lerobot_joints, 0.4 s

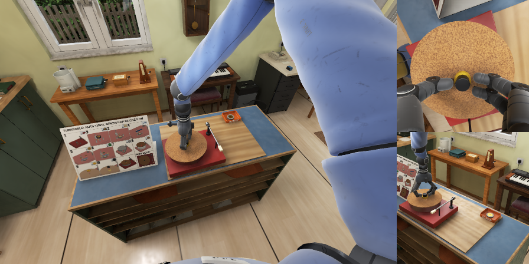R joints 116 3 -147 104 -33 14 -163, 728 -10 985, 0 0 -100, 97 -23 0, 37, tips 0 -30 158, 15 29 160, -15 30 160. Torso joints 862. Base. Head -7 46. Camera 138 -12 1678, 69 -8 -72, -12 -99 0
{"j1.pos": 115.7, "j2.pos": 3.3, "j3.pos": -146.5, "j4.pos": 103.5, "j5.pos": -32.6, "j6.pos": 14.1, "j7.pos": -162.6, "grip.pos": 24, "thumb_x.pos": 0.0, "thumb_y.pos": -30.3, "thumb_z.pos": 158.3, "index_x.pos": 15.2, "index_y.pos": 29.0, "index_z.pos": 159.9, "middle_x.pos": -15.2, "middle_y.pos": 29.5, "middle_z.pos": 159.8, "t1.pos": 861.6, "forward.pos": 0.0, "left.pos": 0.0, "turn_left.pos": 0.0, "pan.pos": -6.7, "tilt.pos": 45.8}

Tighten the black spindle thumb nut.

{"j1.pos": 115.3, "j2.pos": 3.5, "j3.pos": -146.2, "j4.pos": 103.4, "j5.pos": -33.0, "j6.pos": 14.0, "j7.pos": -162.4, "grip.pos": 18, "thumb_x.pos": 0.0, "thumb_y.pos": -25.3, "thumb_z.pos": 158.3, "index_x.pos": 15.2, "index_y.pos": 24.0, "index_z.pos": 159.9, "middle_x.pos": -15.2, "middle_y.pos": 24.5, "middle_z.pos": 159.8, "t1.pos": 862.0, "forward.pos": 0.0, "left.pos": -0.1, "turn_left.pos": 0.0, "pan.pos": -6.7, "tilt.pos": 45.8}
